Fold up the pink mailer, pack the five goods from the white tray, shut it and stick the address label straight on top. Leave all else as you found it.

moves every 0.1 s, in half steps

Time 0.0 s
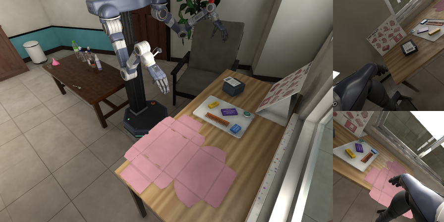C544 R490648459500600500572500431096t515488623i521606624m504606625r487607622l472604602e432654510 L605638607500600500428500569096t515512623i521394624m504394625r487393622l472396602e533635648

R498500501 L496498501
B501498500
B502493502
B505485504
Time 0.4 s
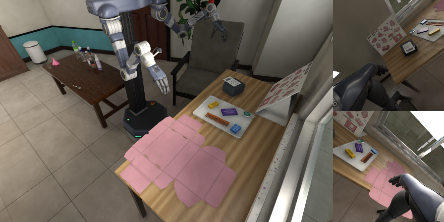C544 R490648458500600500572500431096t515488623i521606624m504606625r487607622l472604602e432654508 L604638606500600500428500569096t515512623i521394624m504394625r487393622l472396602e532635647

R493500496 L495496495 B507478505
B510471506
B512464508
R498500499 B514458510
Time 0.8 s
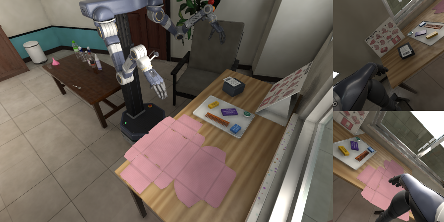C544 R486648445500600500574500433096t515488623i521606624m504606625r487607622l472604602e428654496 L597638596500600500426500567096t515512623i521394624m504394625r487393622l472396602e525635637

B516453511
B517448512
B519444513
B520441513
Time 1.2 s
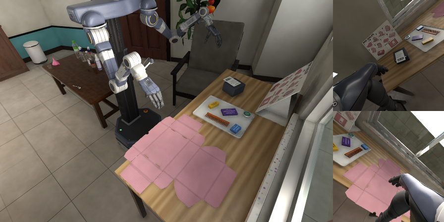C544 R481648425500600500576500435096t515488623i521606624m504606625r487607622l472604602e421654474 L586638580500600500424500564096t515512623i521394624m504394625r487393622l472396602e513635619

B521438514
B522435515
B522434515
B522434515
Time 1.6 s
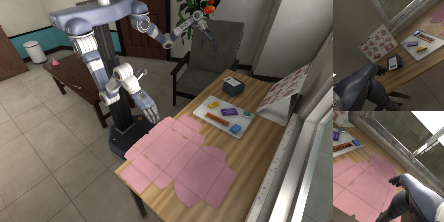C544 R476648399500600500579500439096t515488623i521606624m504606625r487607622l472604602e414654446 L574638558500600500421500561096t515512623i521394624m504394625r487393622l472396602e499635595

B522435515
B522436515
B521438514
B520441513
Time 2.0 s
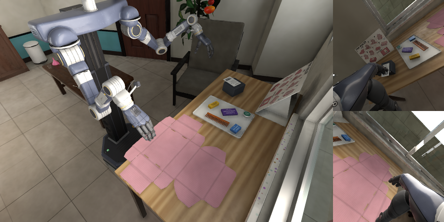C544 R472648377500600500582500442096t515488623i521606624m504606625r487607622l472604602e408654418 L564638540500600500418500558096t515512623i521394624m504394625r487393622l472396602e487635570

B518445513
B517449512
B516454510
B514460509
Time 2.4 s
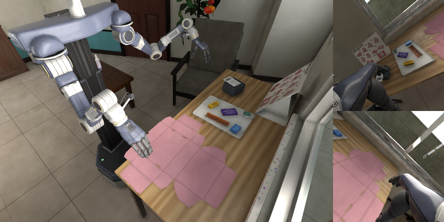C544 R470648356500600500584500445096t515488623i521606624m504606625r487607622l472604602e404654395 L555638522500600500416500555096t515512623i521394624m504394625r487393622l472396602e477635550

L501500502 B511466508
B509472507
B507479505
B505486503
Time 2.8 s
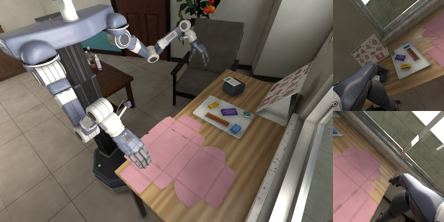C544 R469648344500600500585500447096t515488623i521606624m504606625r487607622l472604602e402654382 L551637512500600500415500553096t515512623i521394624m504394625r487393622l472396602e472635539

B502493501
hold
hold
hold
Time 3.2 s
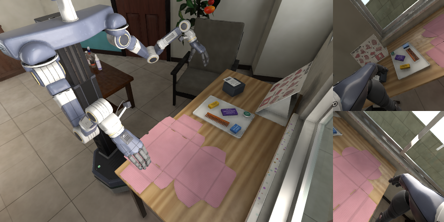C544 R469648343500600500585500447096t515488623i521606624m504606625r487607622l472604602e402654380 L550638512500600500415500553096t515512623i521394624m504394625r487393622l472396602e471635537

hold
hold
hold
hold
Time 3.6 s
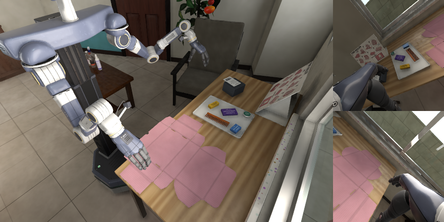C544 R469648343500600500585500447096t515488623i521606624m504606625r487607622l472604602e402654380 L551638512500600500415500553096t515512623i521394624m504394625r487393622l472396602e471635537

hold
Rt500505501i500495501m500494500r500494500l500496502 L503498448494504491500t500495501i500505501m500506500r500506500l500504502
Rt500512501i500488501m500488500r500488500l500491505 L507496393487508483500t500489501i500512501m500512500r500512500l500509505
Rt500511501i500487501m500488500r500488500 L508496372485508481500t500489501i500513501m500512500r500512500
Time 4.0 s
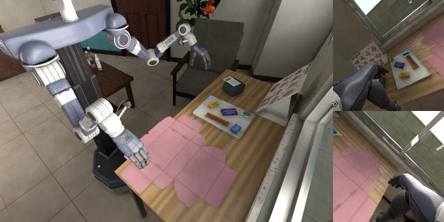C544 R469648343500600500585500447086t515496624i521596626m504598625r488598622l472598605e402654380 L552637497508599493417510556086t515504624i521404626m504402625r487402622l472402605e472638533

Rt500513500i500489500m500488500r500488500l501494503 L508496374485508481500t500487500i500511500m500512500r500512500l501506503
Rt500505501i500499500m500499500r500494500l501495502 L507496376484508479500t500495501i500501500m500501500r500506500l501505502e502524460
Rt501519500i500492500m500495500r500495500l501494502 L507496378484508479500t500481500i500508500m500505500r500505500l501506502
Rt500503500i500499500m500499500 L508496380484508479500t500497500i500501500m500501500
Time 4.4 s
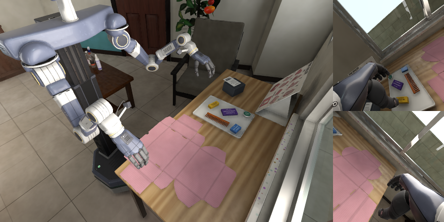C544 R469648343500600500585500447063t516511625i521588626m504591625r488589622l473591609e402654380 L555637468521596481424529558064t515489625i521412626m504409625r488411622l473409609e473644523

Rt501517499i500491500m500494500l500498501 L507496378484508479500t501483499i500509500m500506500l500502501
Rt499494500i500501500m500498500 L509498376484508479500t500506499i500499500m500502500
Rt499494500i500501500m500498500 L509498378484508479500i500499500
L510498380484508479500
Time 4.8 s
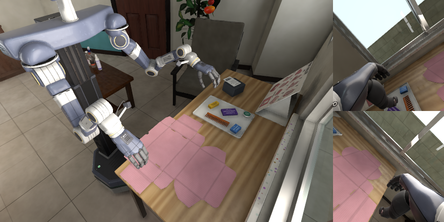C544 R469648343500600500585500447063t515509625i521587626m504587625r488588622l473590609e402654380 L558636440534589468433546558064t515491624i521413626m504412625r488412622l473410609e474647513

Rt500496499 L510498380484508479500e514500459
L509498378484508479500
L508498388485508481500
L503500431491504488500
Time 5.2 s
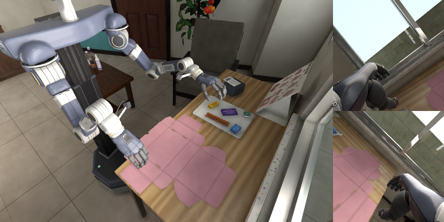C544 R469648343500600500585500447066t515507624i521587626m504587625r488588622l473590609e402654380 L560636417542580458443560557066t515493624i521413626m504412625r488412622l473410609e477647503

L501498479
hold
hold
hold
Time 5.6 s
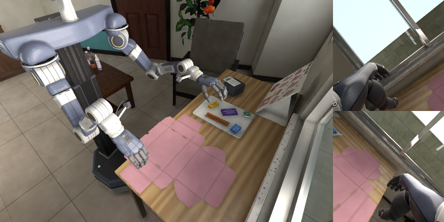C544 R469648343500600500585500447066t515507624i521587626m504587625r488588622l473590609e402654380 L560635414543579456444562556066t515493624i521413626m504412625r488412622l473410609e477647502

hold
hold
hold
R496498501
hold
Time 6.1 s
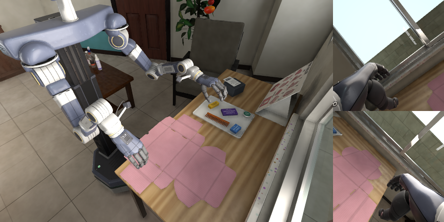C544 R469648343500600500585500447066t515507624i521587626m504587625r488588622l473590609e402654380 L560636414543579456444562556066t515493624i521413626m504412625r488412622l473410609e477647502

hold
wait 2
R502494499499502498500
R509484496497504495500
R517474493494504491500e503492481
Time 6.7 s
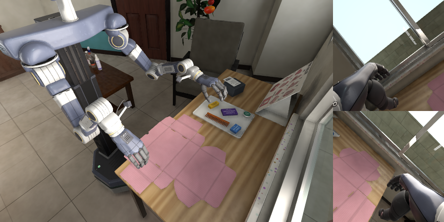C544 R470646342503600498584497446066t515507624i521587626m504587625r488588622l473590609e402654380 L560636414543579456444562556066t515493624i521413626m504412625r488412622l473410609e477647502

R525464491491506488500e503488470
R530454488488508485500e504484468
R534446487487510481500e505480464
R536440488486510479500e504478460
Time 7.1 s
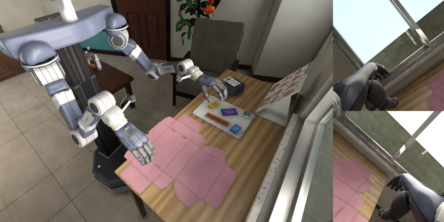C544 R478635339514598488579482441066t515507624i521587626m504587625r488588622l473590609e403650373 L560636414543579456444562556066t515493624i521413626m504412625r488412622l473410609e477647502

R539436492484510477500e502474454
R542432493483510474500e499468449
R540432496482508472500e493464444
R539436498481506474500e489460443
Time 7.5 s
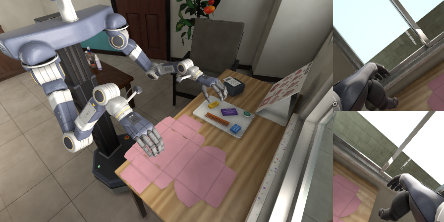C544 R489620337532591474569459440066t515507624i521587626m504587625r488588622l473590609e403644361 L560636414543579456444562556066t515493624i521413626m504412625r488412622l473410609e477647502

R536442503481502474500e485456442
R533452506483500475500e478452442
R529464507486498477500e473450443
R525478508486496479500e469446446
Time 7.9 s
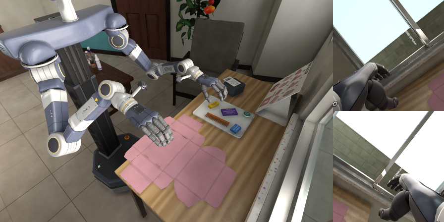C544 R497610338547580462560440447066t515507624i521587626m504587625r488588622l473590609e398633349 L560635414543579456444562556066t515493624i521413626m504412625r488412622l473410609e477647502

R519496508488494485500e466444449
R511510503491494488500e461444452
R504524499494492491500e458444459
R497536495495492497500e457444464
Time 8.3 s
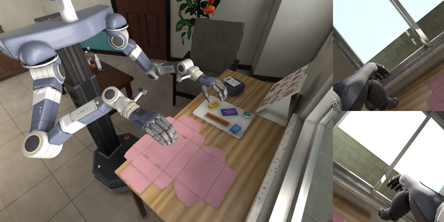C544 R500614338555573460558432455066t515507624i521587626m504587625r488588622l473590609e389620338 L560636414543579456444562556066t515493624i521413626m504412625r488412622l473410609e477647502

R489546490498494501500e459444469
R484550486501494504500e460448475
R476552481502496506500e464452481
R472552480503498505500e467456486
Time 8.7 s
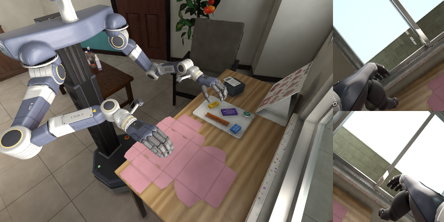C544 R496625334554575461561434457066t515507624i521587626m504587625r488588622l473590609e380609333 L560636414543579456444562556066t515493624i521413626m504412625r488412622l473410609e477648502

R473548482503498505500e472460489
R475540482504500507500e477468492
R477532485504500507500e484472494
R481524491503500503500e489480497
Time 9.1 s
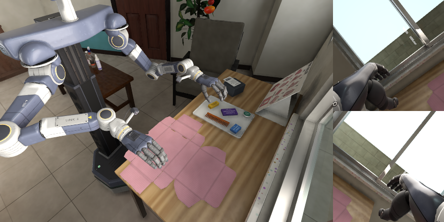C544 R490634330551578464564438455066t515507624i521587626m504587625r488588622l473590609e375602331 L560635414543579456444562556066t515493624i521413626m504412625r488412622l473410609e477647502

R486514495502500501500e491490498
R494504500
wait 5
R499498502
hold
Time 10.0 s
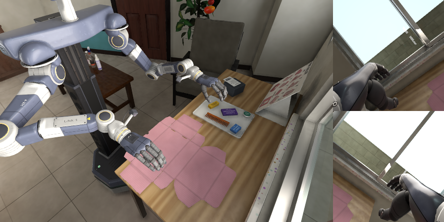C544 R489636330551579465564438455066t515507624i521587626m504587625r488588622l473590609e373600331 L560635414543579456444562556066t515493624i521413626m504412625r488412622l473410609e477647502

hold
L499500502
R499506502e504506499 L499508502e504506501
R499518502e504518499 L498520501e504518501
R499530502e504532499 L498528501e504530499
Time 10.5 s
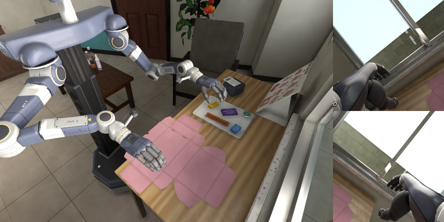C544 R489638330551579465564438455066t515507624i521587626m504587625r488588622l473590609e373602331 L560638414543579456444562556066t515493624i521413626m504412625r488412622l473410609e477649502

R498538501e502540499 L498538501e502538499
R498546501e502548501 L498546501e500542500
R498552501e502552501 L499552502e496544499
R499546502e502548501 L499546502e498542499
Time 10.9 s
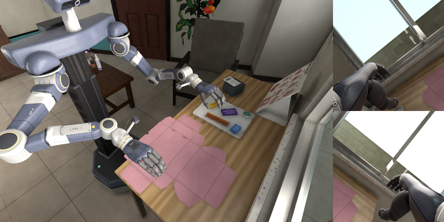C544 R490647330551579465564438455066t515507624i521587626m504587625r488588622l473590609e373613331 L560647414544579456444562556066t515493624i521413626m504412625r488412622l473410609e477659502

R498538501e502542501 L499540502e502538499
R498534501e504538499 L499534502e504536499
R498536501e504538499 L499536502e504538499
R499538502e504540499 L498538501e502540499
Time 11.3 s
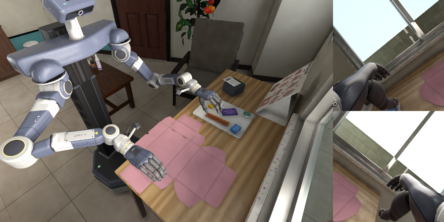C544 R489657330551579465564438455066t515507624i521587626m504587625r488588622l473590609e373622331 L560657414544579456444562556066t515493624i521413626m504412625r488412622l473410609e477668502

R499540502e504542499 L498540501e501540498
R499540502e504542501 L498540501e501540498
R498540501e502542499 L499540502e502540499
R498538501e502540499 L499538502e502540499
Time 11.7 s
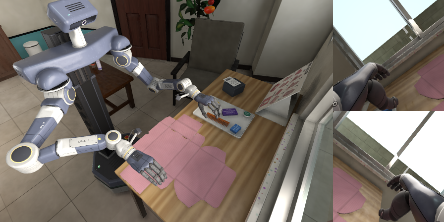C544 R490667330551579465564438455066t515507624i521587626m504587625r488588622l473590609e373631331 L560667414543579456444562556066t515493624i521413626m504412625r488412622l473410609e476677502

R498538501e504540499 L499538502e502540499
R499538502e504542499 L498538501e502540499
R499540502e504542499 L498540501e502540499
R499540502e504540499 L498540501e502540499
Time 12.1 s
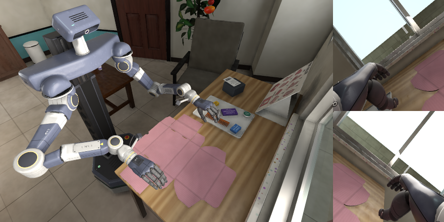C544 R489676330551579465564438455066t515507624i521587626m504587625r488588622l473590609e373640331 L560676414543579456444562556066t515493624i521413626m504412625r488412622l473410609e477686502

R498536501e504538499 L499536502e504538499
R498528501e504532499 L499528502e506536498
R498518501e504522499 L499518502e506526498
Re502510499 L498508501
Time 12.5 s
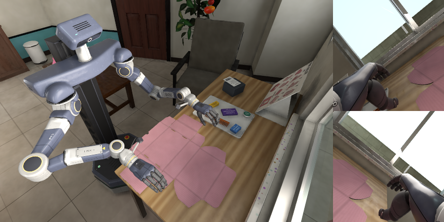C544 R489682330551579465564438455066t515507624i521587626m504587625r488588622l473590609e373647331 L560683414543579456444561556066t515493624i521413626m504412625r488412622l473410609e477694502

R499500502
hold
hold
hold
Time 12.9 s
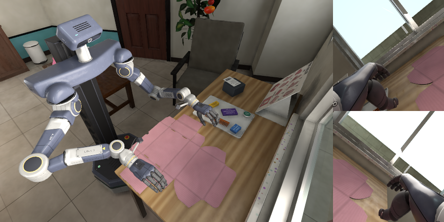C544 R489683330551579465564438455066t515507624i521587626m504587625r488588622l473590609e373647331 L560683414543579456444562556066t515493624i521413626m504412625r488412622l473410609e477694502

R492530502 L494528502500502500500
R488556501 L490554503
R490550501498502501500 L492552502
R494536502e503520505 L496536501
